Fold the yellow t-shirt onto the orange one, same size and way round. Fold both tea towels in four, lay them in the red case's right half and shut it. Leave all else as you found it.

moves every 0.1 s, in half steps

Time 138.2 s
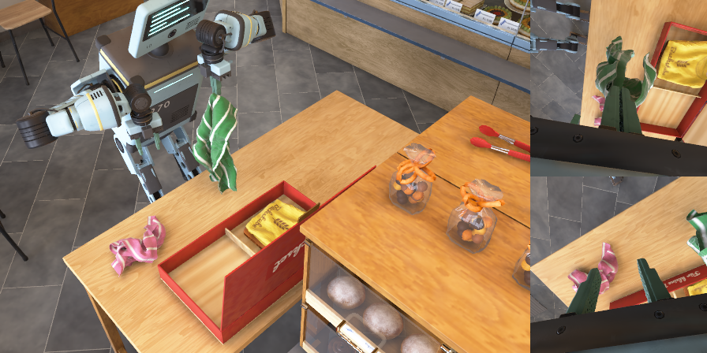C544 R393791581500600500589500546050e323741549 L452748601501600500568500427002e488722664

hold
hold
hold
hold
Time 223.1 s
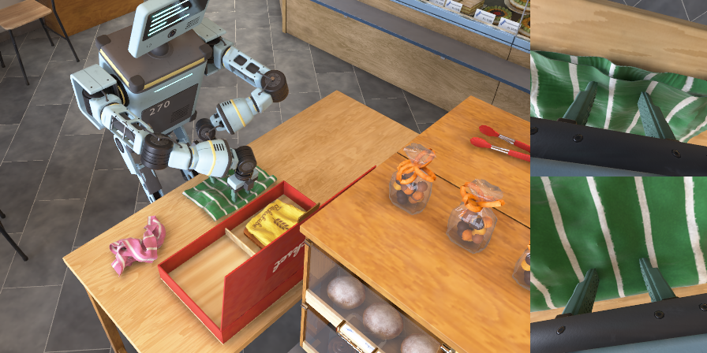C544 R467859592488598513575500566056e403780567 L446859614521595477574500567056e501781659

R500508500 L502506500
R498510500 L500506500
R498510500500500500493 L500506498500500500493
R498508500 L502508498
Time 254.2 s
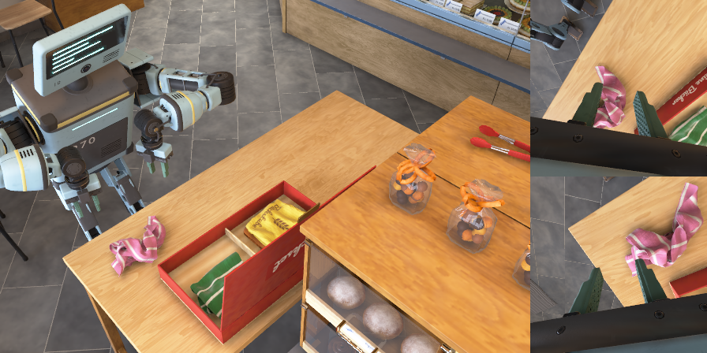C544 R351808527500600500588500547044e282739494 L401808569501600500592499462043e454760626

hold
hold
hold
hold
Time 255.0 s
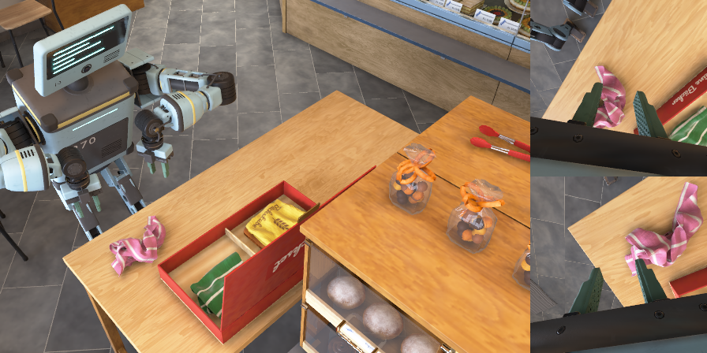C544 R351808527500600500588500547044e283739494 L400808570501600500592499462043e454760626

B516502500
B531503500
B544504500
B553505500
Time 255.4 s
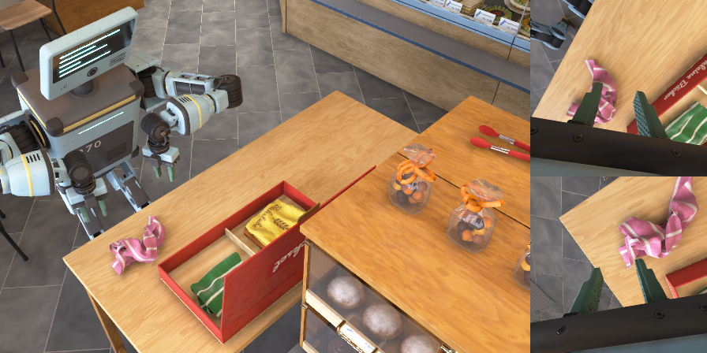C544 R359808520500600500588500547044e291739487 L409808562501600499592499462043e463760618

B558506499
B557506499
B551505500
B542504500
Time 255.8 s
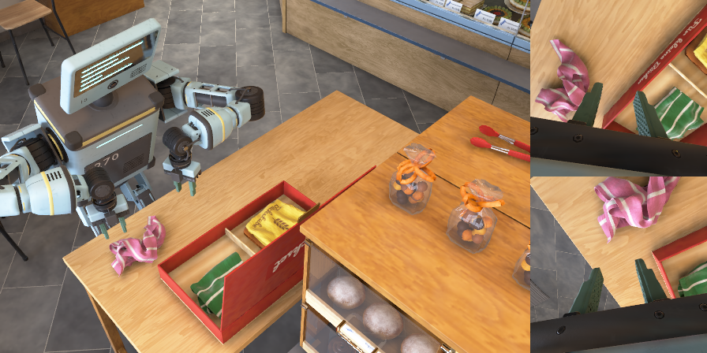C544 R378809503500600500588500547044e309739471 L428809545500600500592500462043e481760602

B528503500
B513501500
hold
hold
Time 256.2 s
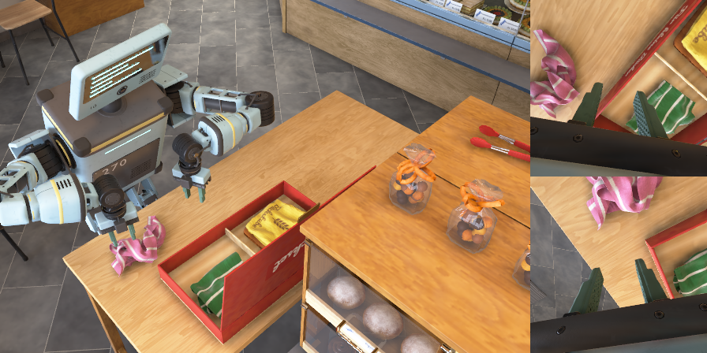C544 R384809497500600501588500547044e315739465 L433809540500600500592500462043e487760596

hold
hold
hold
hold
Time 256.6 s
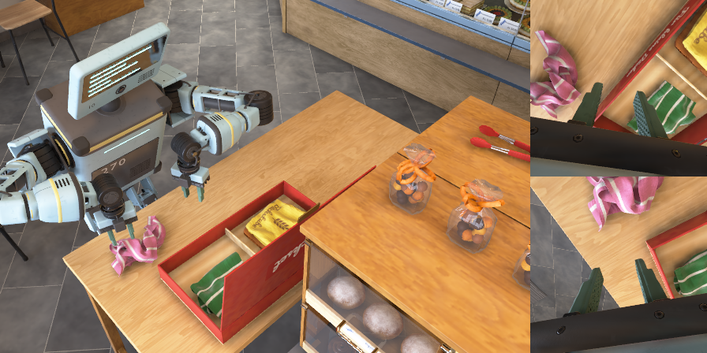C544 R384808498500600500588500547044e315739465 L433809540500600500592499462043e487760597

hold
hold
hold
L519508479496488498496
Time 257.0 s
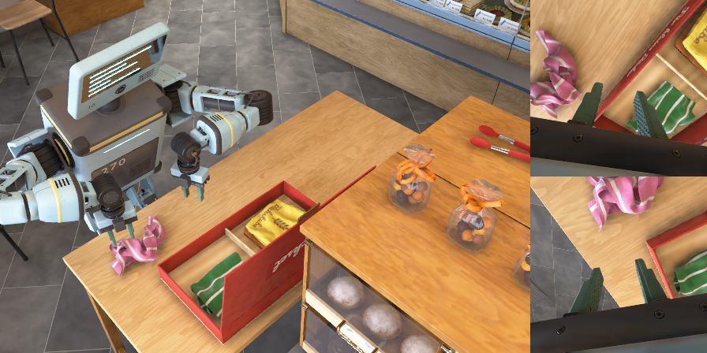C544 R383808498500600500588500547044e315739465 L433808540501600500592499462043e487760596

L538514458490476497490
L547518450488472497500
L547520450488470497495
L545518450488470497500
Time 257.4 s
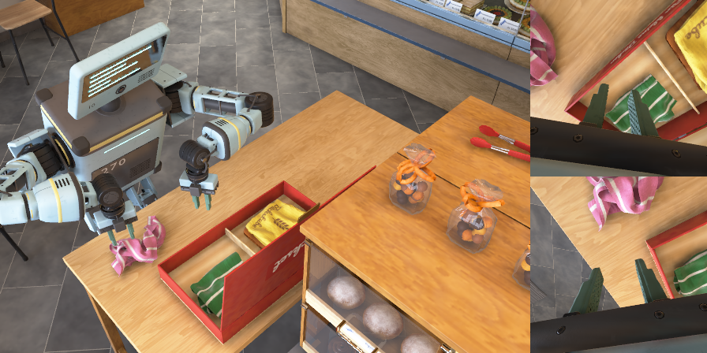C544 R384808498500600500588500547044e315739465 L442812531503600492598495481028e487762597

L545518448488472495494
L545518450488472495500e496504492
L547518450488470497495e496504492
L547516450488472497500
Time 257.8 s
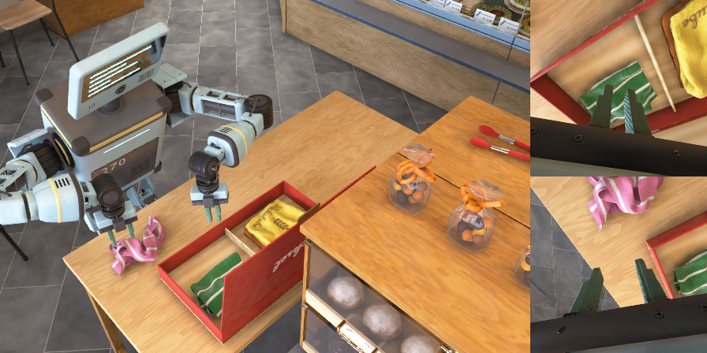C544 R383808498500600500588500547044e315739465 L452816520509599485600492503017e487764595

L545518450488472495494
L545516450488472495500
L547516450488470497497
L547518452488472497500
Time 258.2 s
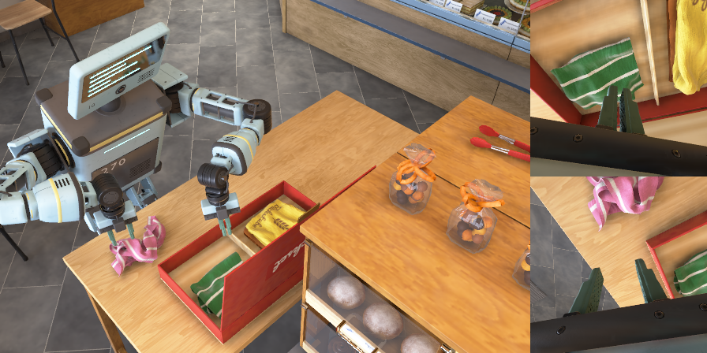C544 R383808498500600500588500547044e315739465 L461819510514597480597490522006e485767592

L547518452488472495494e489506479
L545518452488470495500
L541518454488472497500
L536524462490478499500
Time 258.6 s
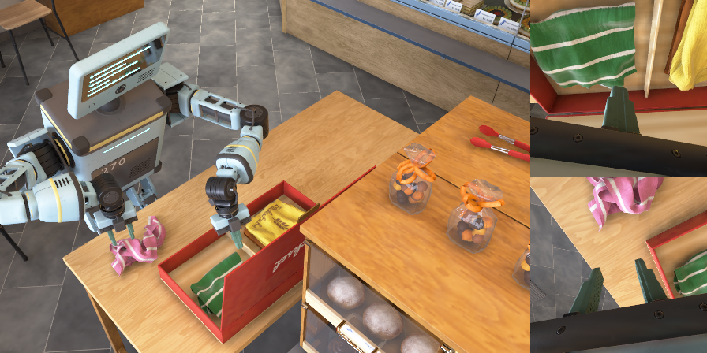C544 R383808498500600500588500547044e315739465 L472823499522594475588491546000e483769587

L530526468492484500500
L526528471494486500500
L522530473494488500500
L523530473494488502500
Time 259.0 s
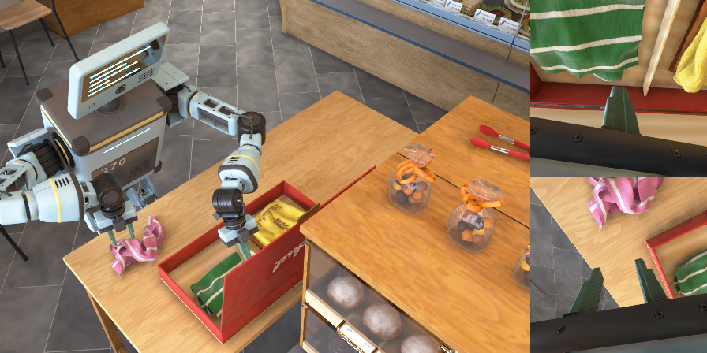C544 R383808498500600500588500547044e315739465 L478829492525593473583494556000e480774583

L521530475494488502500
L521528475492488500500
L522530473492488500500
L523530473494486502500e483512479
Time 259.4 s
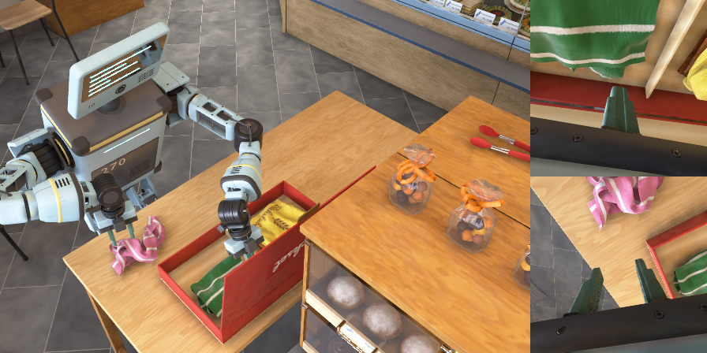C544 R383808498500600500588500547044e315739465 L483836487527592471577497563000e477778580

L521528475494488502500
L513516485
L504506496498498500500
L500498500
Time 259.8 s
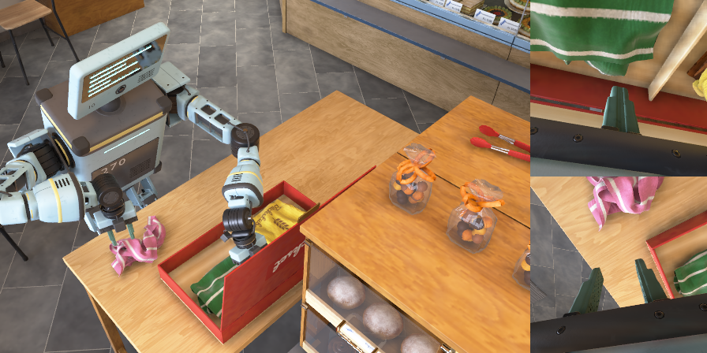C544 R383808498500600500588500547044e315739465 L486840483528591470574500568000e475780577

hold
hold
hold
L504512492
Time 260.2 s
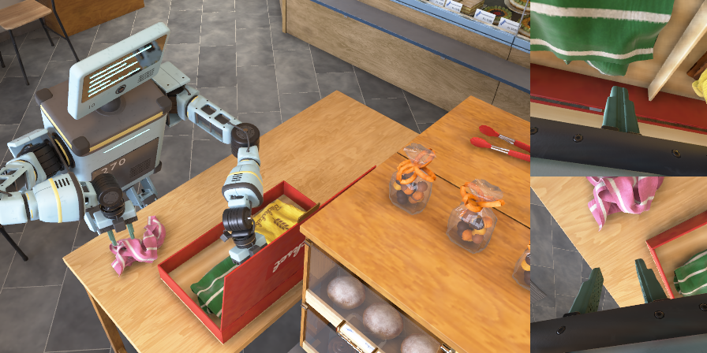C544 R383808498500600500588500547044e315739465 L486840483528591470573500568000e475780577

L509526484
L509532482
L509532482
L509530484
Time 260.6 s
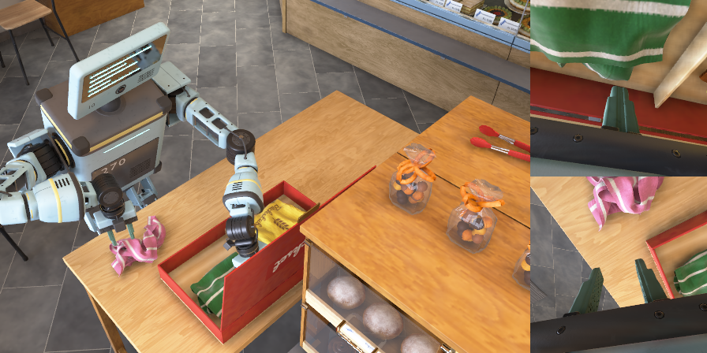C544 R383808498500600500588500547044e315739465 L488846480528591470574500568000e471783574

L509530484
L507526490
L502522496
L500520498
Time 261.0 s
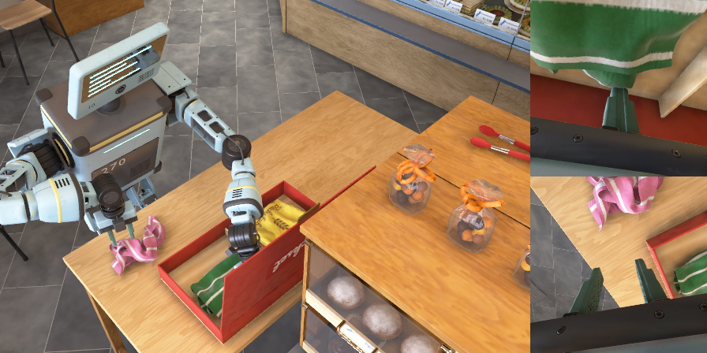C544 R383808498500600500588500547044e315739465 L489852478528591470573500568000e468787571

L500520498
L500520498
L502518500
L502512500
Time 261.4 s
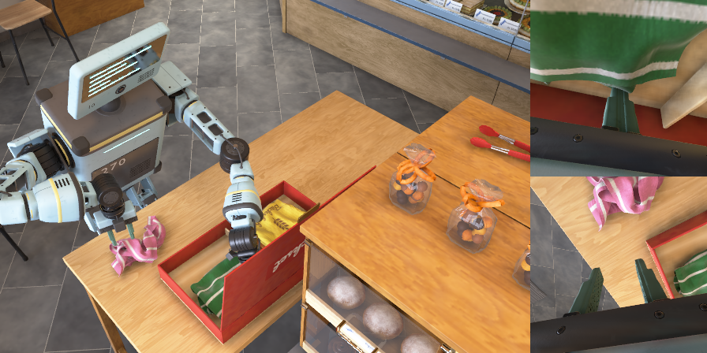C544 R383808498500600500588500547044e315739465 L489856478528591470574500568000e466789570

hold
hold
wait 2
L500502500
hold
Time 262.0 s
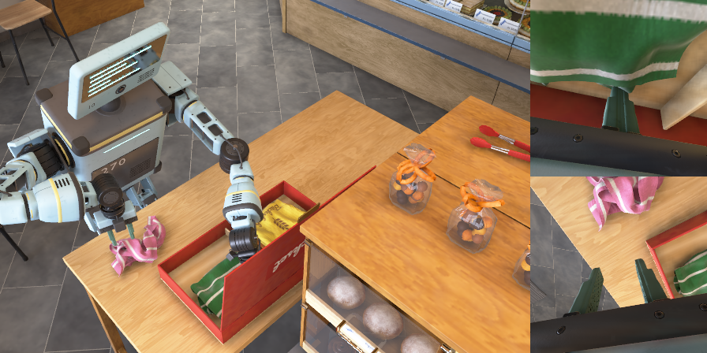C544 R383808498500600500588500547044e315739465 L489856478528591470573500568000e466789570

L500504498
hold
L500504498
hold
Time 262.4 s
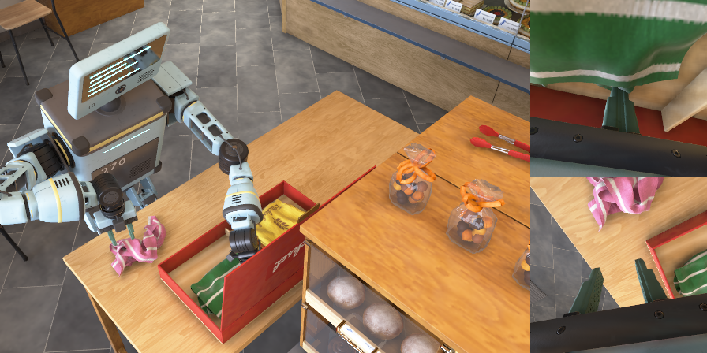C544 R383808498500600500588500547044e315739465 L489857477528591470574500568000e465790569

L502504500
L502504502
L502504508
L503504512
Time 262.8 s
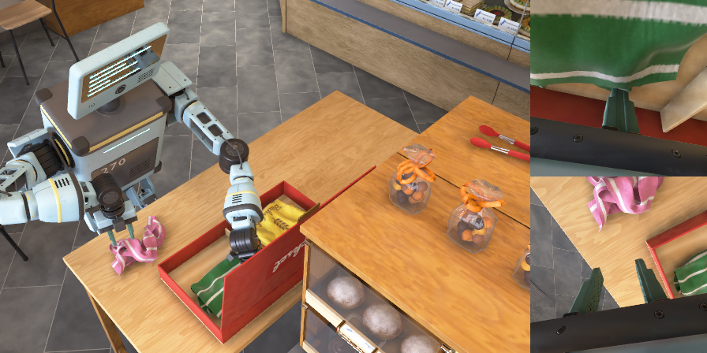C544 R383808498500600500588500547044e315739465 L489857478528591470574500568000e465790570

L503506514
L503506514
L501506514
L501508514
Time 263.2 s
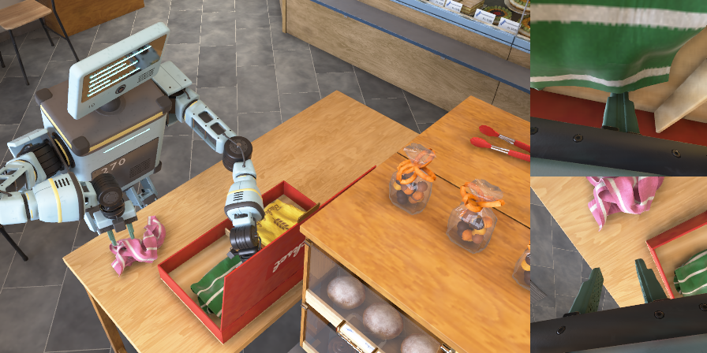C544 R383808498500600500588500547044e315739465 L490857480528591469574500568000e468790573

L503508516
L503508516
L503508516
L503510516
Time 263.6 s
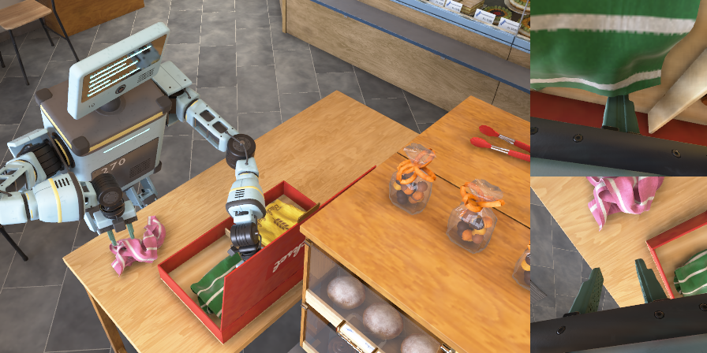C544 R383808498500600500588500547044e315739465 L490857483528591469574500568000e471790575

L501510516
L501510518
L503510518
L503510516
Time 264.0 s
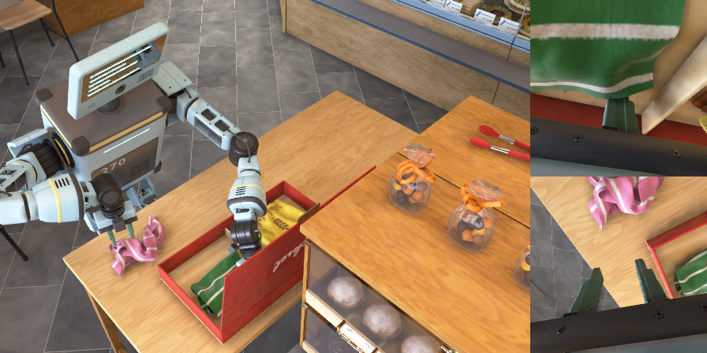C544 R383808498500600500588500547044e315739465 L490857486528591469574500568000e473790578

L503510516
L501510514
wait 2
L502510504
hold
L502500500
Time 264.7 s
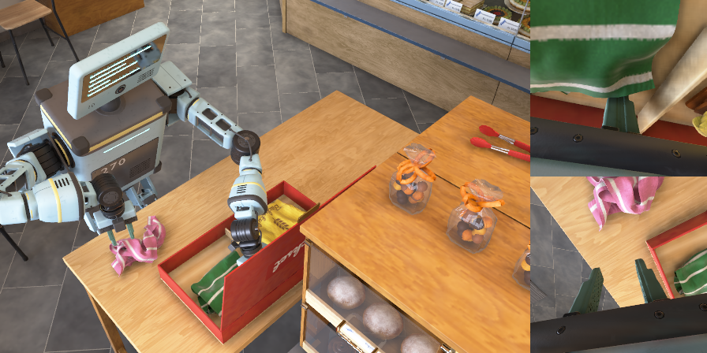C544 R383808498500600500588500547044e315739465 L490857487528591469574500568000e475790580

L502496502
L502490502504498500500
L502482502
L500476502
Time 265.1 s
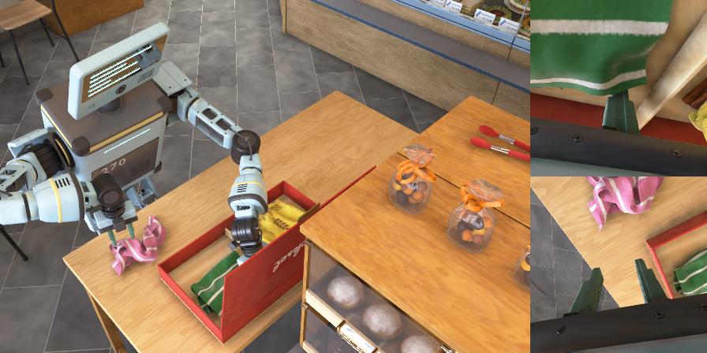C544 R384808498500600500588500547044e315739465 L491855488528592471573499568000e475789580

L502476504
L504472504
L504470502
L502468504
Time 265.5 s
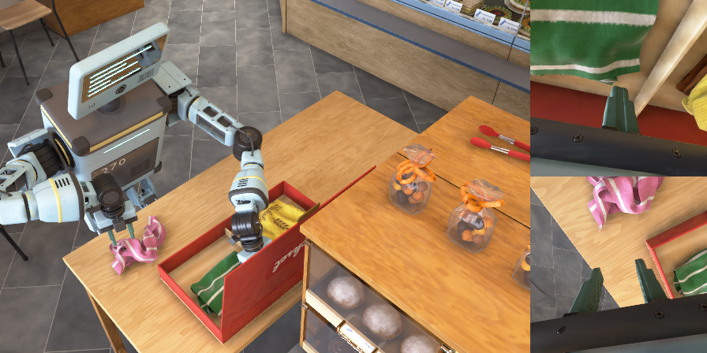C544 R384808498500600500588500547044e315739465 L491849488528592471573499568000e477786581

L502468504
L504468506
L507470510
L511472519
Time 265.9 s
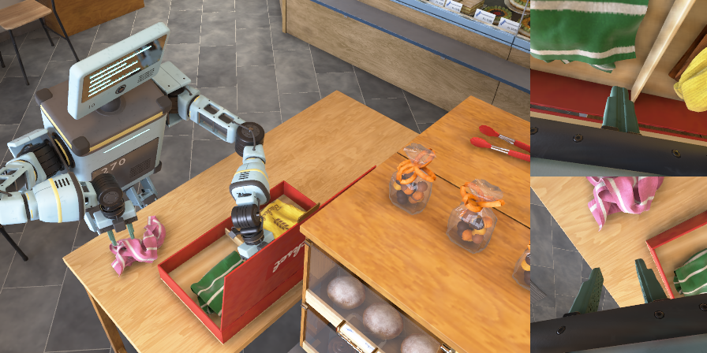C544 R383808498500600500588500547044e315739465 L492842490528592471573499568000e479783583

L516474529e522480529
L522476537
L528476542
L530478544
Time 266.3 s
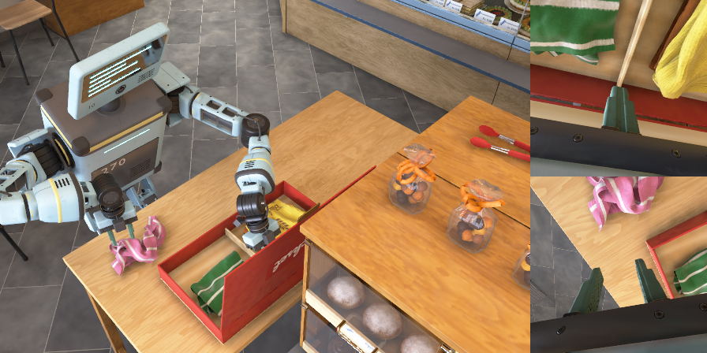C544 R383808498500600500588500547044e315739465 L496837498528592471573499568000e484779591

L532476544
L530476546
L530476546
L530478546e518484545
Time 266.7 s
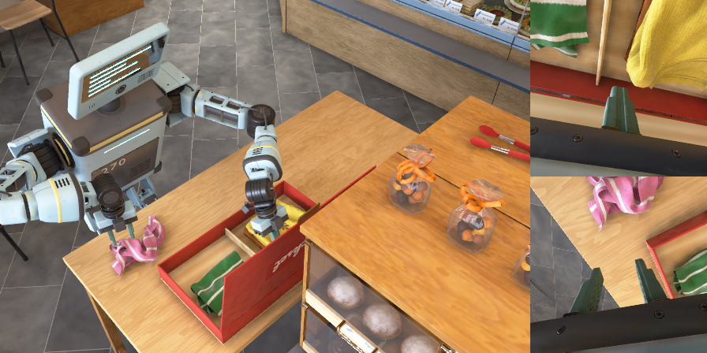C544 R383808498500600500588500547044e315739465 L503831507528592471573499568000e489777601

L532478546e516482545
L524482535
hold
hold
